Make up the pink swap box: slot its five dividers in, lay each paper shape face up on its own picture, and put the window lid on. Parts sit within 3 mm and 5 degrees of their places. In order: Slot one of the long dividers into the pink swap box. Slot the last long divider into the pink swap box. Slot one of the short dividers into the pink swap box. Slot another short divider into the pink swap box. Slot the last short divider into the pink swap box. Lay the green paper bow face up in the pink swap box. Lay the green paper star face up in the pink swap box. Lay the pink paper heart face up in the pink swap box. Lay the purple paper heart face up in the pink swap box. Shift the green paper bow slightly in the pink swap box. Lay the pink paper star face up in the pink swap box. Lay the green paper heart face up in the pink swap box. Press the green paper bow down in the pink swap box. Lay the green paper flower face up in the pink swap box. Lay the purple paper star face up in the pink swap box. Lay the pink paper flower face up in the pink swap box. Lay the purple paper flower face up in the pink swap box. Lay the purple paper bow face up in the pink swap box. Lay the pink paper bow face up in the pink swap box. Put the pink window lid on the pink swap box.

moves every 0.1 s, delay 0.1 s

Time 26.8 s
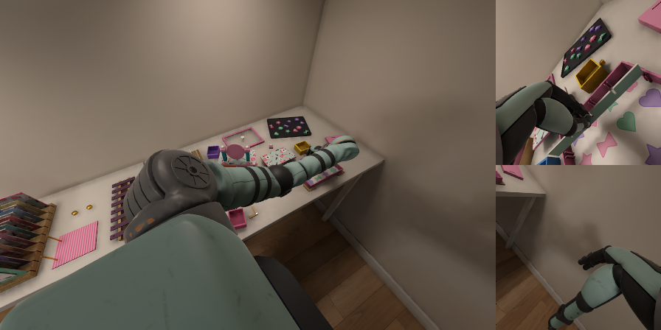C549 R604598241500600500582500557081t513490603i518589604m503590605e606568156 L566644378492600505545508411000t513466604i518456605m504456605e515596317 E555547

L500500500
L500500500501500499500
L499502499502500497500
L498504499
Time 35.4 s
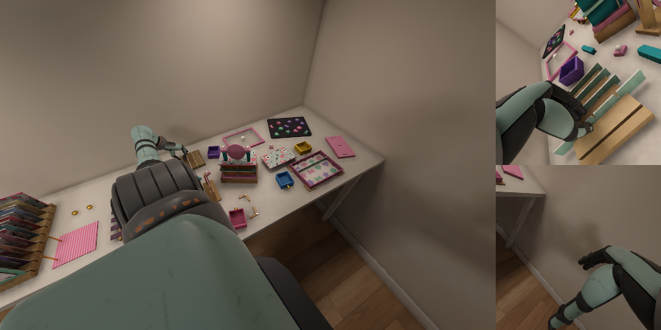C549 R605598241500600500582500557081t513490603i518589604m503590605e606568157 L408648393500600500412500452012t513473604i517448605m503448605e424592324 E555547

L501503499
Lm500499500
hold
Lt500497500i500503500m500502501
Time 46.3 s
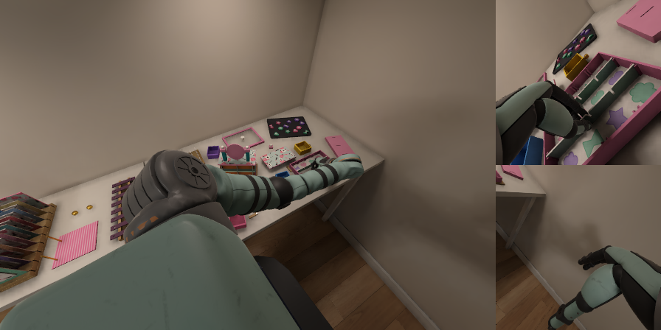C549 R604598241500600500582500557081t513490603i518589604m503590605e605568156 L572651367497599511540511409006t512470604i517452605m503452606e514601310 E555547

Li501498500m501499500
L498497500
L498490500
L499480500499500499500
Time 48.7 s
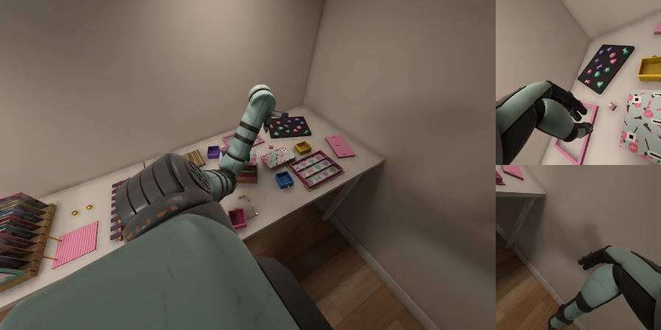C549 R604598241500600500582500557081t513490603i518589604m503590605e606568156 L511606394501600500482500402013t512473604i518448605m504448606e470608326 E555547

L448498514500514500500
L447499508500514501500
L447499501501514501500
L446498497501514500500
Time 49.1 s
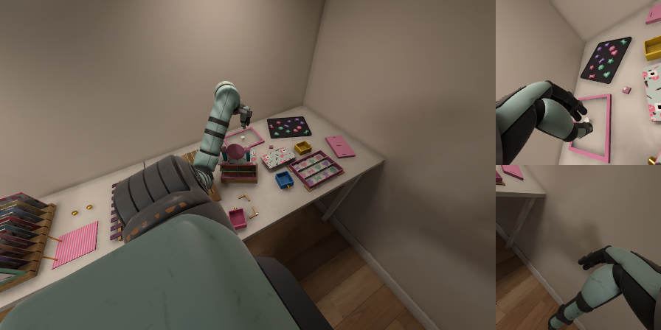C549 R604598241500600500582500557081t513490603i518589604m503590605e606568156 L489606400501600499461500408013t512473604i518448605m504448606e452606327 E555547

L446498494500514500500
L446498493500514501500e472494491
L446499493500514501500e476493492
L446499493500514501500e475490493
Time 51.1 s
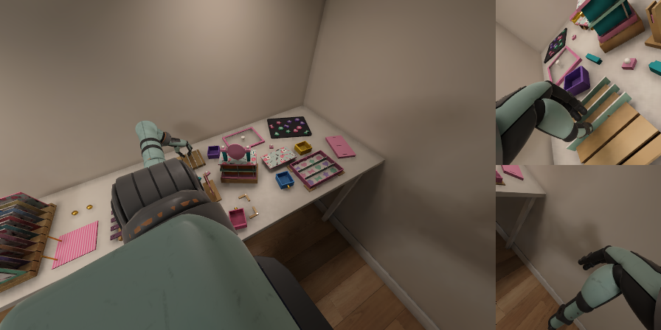C549 R605598241500600500582500557081t513490603i518589604m503590605e606568156 L415643393500600500412500452013t512473604i518448605m504448606e427598321 E555547

L500498499
hold
hold
L500500499
L500503499
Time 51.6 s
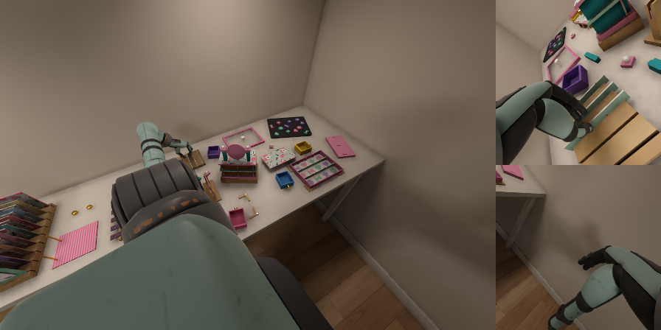C549 R605598241500600500582500557081t513490603i518589604m503590605e606568157 L415644393500600500412500452013t512473604i518448605m504448606e427598321 E555547

L500507499
L501510499
L501508499
L501505499
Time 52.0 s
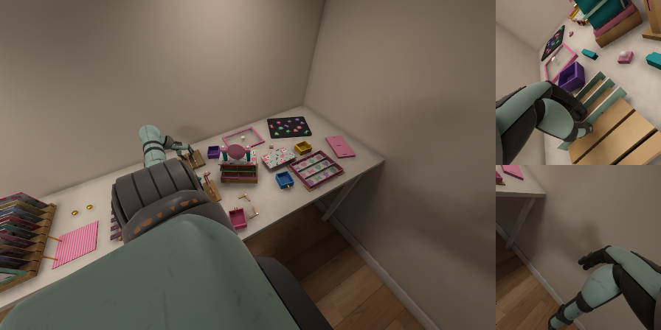C549 R605598241500600500582500557081t513490603i518589604m503590605e606568157 L415648393500600500412500452013t512473604i518448605m504448606e428598322 E555547

L500502499
hold
L500499499m500498500
Lt500497500i500503500m500502500
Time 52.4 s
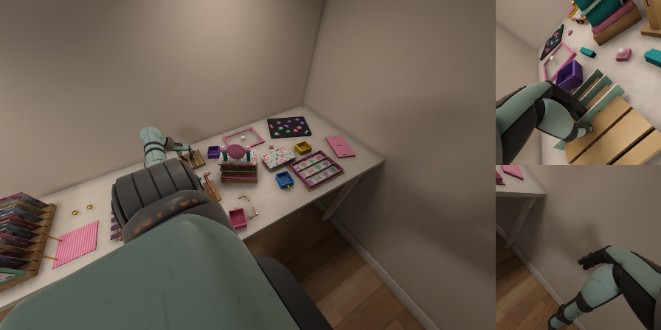C549 R605598241500600500582500557081t513490603i518589604m503590605e606568157 L415649394500600500412500452012t512473604i518448605m504449605e428598322 E555547

Lt500495500i500505500m500504500
Li500505500m500504500
Lt500495500i500506500m500505500
Lt500496500i500506500m500505500
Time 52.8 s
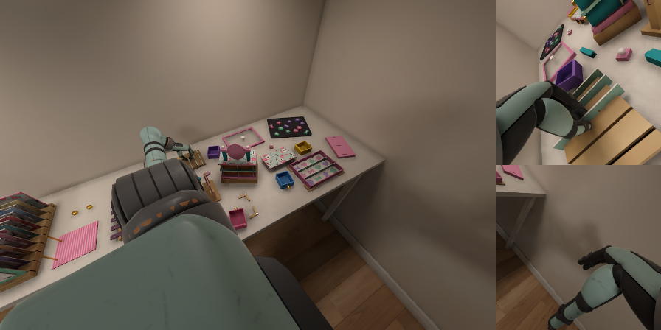C549 R605598241500600500582500557081t513490603i518589604m503590605e606568156 L415650393500600500412500452004t512469604i518452606m504453605e428598322 E555547

Lt500496500i500506500m500505500
Lt500497499i499503499m500500499
Lt501492497i499505497m500501498
Lt502487494i499507496m500503497
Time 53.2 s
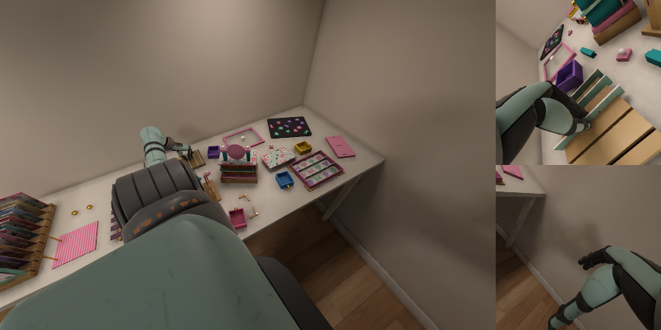C549 R605598241500600500582500557081t513490603i518589604m503590605e606568157 L415649394500600500412500452000t512468605i518457606m504455605e428598322 E555547

Lt502485494i499507496
L500497499i500506496m500503499
L500493499t502486495
L500488498i500507496
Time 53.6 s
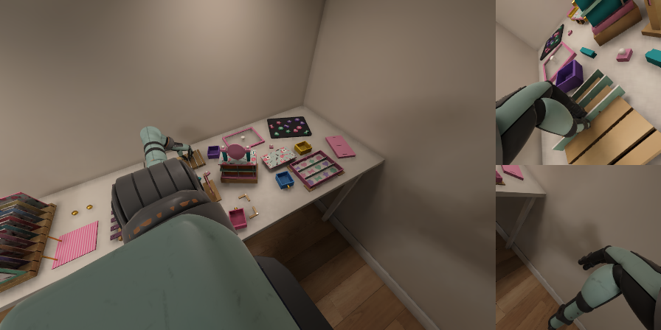C549 R605598241500600500582500557081t513490603i518589604m503590605e606568156 L415649394500600500412500452000t513466604i518456605m504455605e428598322 E555547

L500481498t501488495
L499476499
L499479499
L500486499e501499501
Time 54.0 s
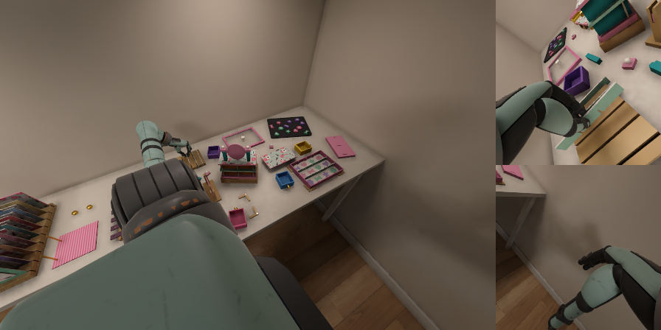C549 R605598241500600500582500557081t513490603i518589604m503590605e606568157 L415640394500600500412500452000t513466604i518456605m504455605e426598321 E555547

L500492499
hold
hold
hold
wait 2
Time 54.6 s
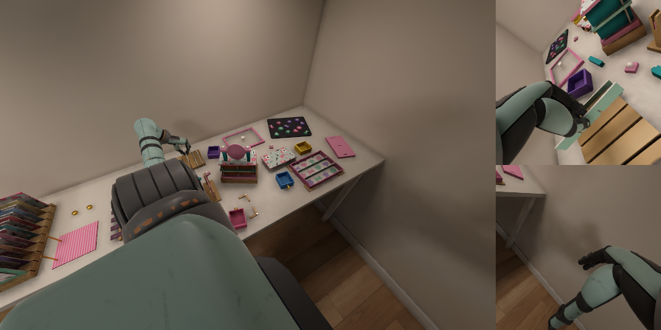C549 R605598241500600500582500557081t513490603i518589604m503590605e606568157 L415639394500600500412500452000t513466604i518456605m504455605e427598321 E555547

L501498498
hold
hold
hold
L500489499m500505498
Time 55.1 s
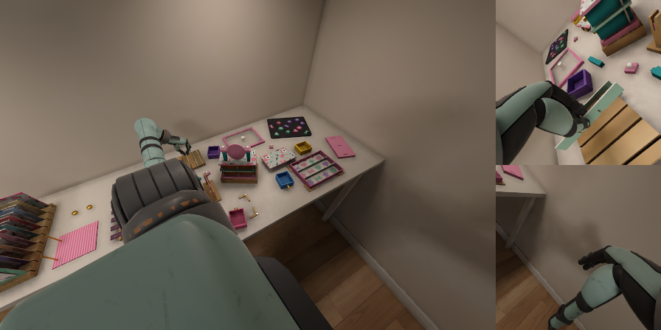C549 R605598241500600500582500557081t513490603i518589604m503590605e606568157 L415639393500600500412500452000t513466604i518456605m504455605e427598321 E555547

L500479499
L500466498
L501455498
L503451499
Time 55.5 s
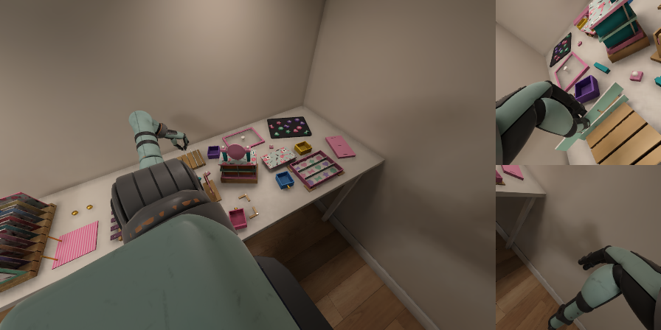C549 R605598241500600500582500557081t513490603i518589604m503590605e606568156 L416626393500600501412500452000t513466604i518456605m503455605e424596320 E555547

L507451500e489486504
L517458501e495491504
L528468502500500500500
L539481503501500500500
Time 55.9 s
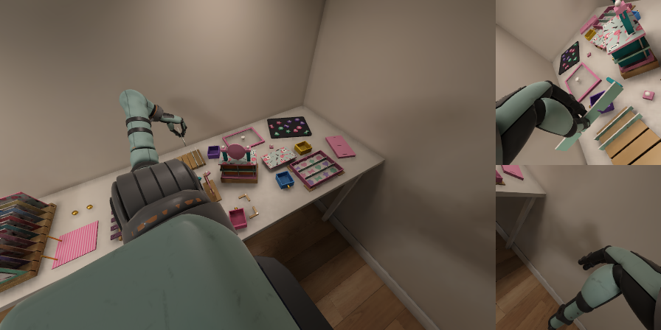C549 R605598241500600500582500557081t513490603i518589604m503590605e607568157 L421609394499600501412500452000t513466604i518456605m503455605e421592322 E555547

L548492504
L552497505501500500500e520513505
L554499505502500500500e524514507
L555499505e524512507
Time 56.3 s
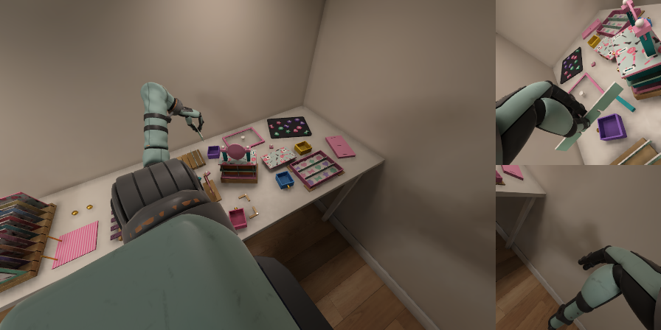C549 R605598241500600500582500557081t513490603i518589604m503590605e606568157 L442606396498600502412499452000t513466604i518456605m503455605e426595323 E555547

L554499505501501500500e524510509
L554498505502501500500e525508510
L554498504e527507510
L553498504501500500500t501489496m501505497e529505510
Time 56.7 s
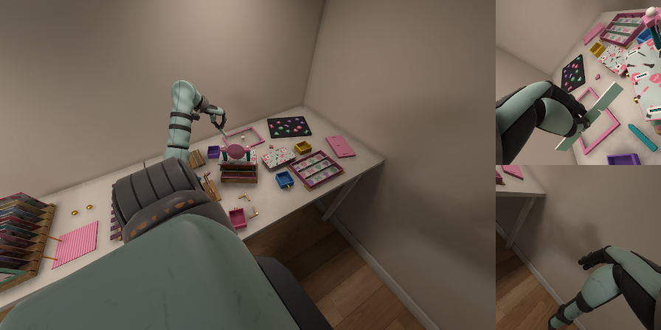C549 R605598241500600500582500557081t513490603i518589604m503590605e606568156 L466606399497600504412499452000t513466604i518456605m503455605e436599327 E555547

L553498504502500500500e530504510
L553498500e529504507
L552499495502500499500e528505504
L550498489e526507500
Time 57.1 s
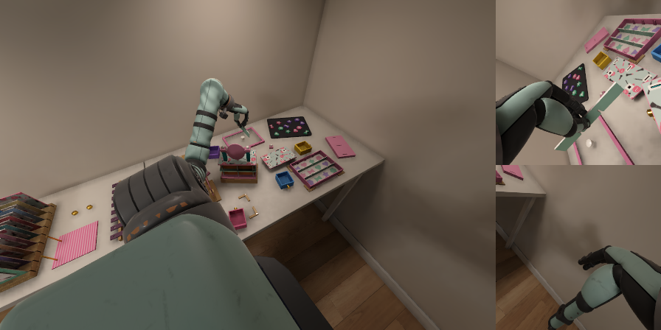C549 R605598241500600500582500557081t513490603i518589604m503590605e606568156 L490606400496600506412499452000t513466604i518456605m504456604e449601331 E555547

L550498483502500499500e525509498
L549498478503501499500e524510495
L548498476503501498500e524510493
L548498475502500498500e525508493
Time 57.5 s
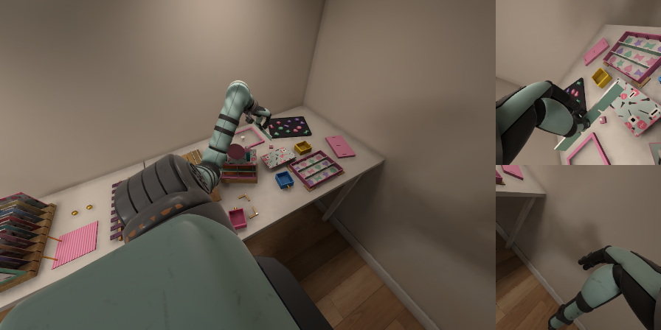C549 R604598241500600500582500557081t513490603i518589604m503590605e606568156 L515606391498599510412503453000t513466604i518456605m504456604e462606329 E555547

L548499475502500499500e526507493
L547498475502500499500e528505493
L547498475502500498500e529504493
L548499475502501498500e529503492
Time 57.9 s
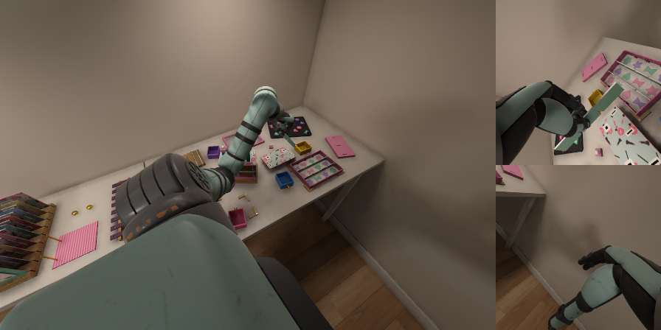C549 R604598241500600500582500557081t513490603i518589604m503590605e606568156 L537606381499599513412505453000t513466604i518456605m504456604e474608326 E555547

L547499476502501498500
L543502478502500499500
L537508480502500499500
L527521485
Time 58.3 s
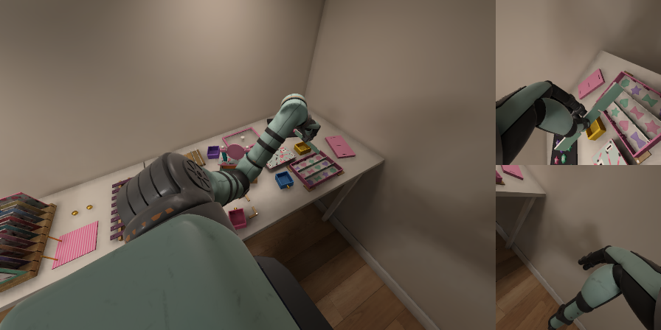C549 R604598241500600500582500557081t513490603i518589604m503590605e606568156 L555608372500599516412508453000t513466604i518456605m504456604e483609324 E555547

L517534490
L508542495
L501545499
L499545500
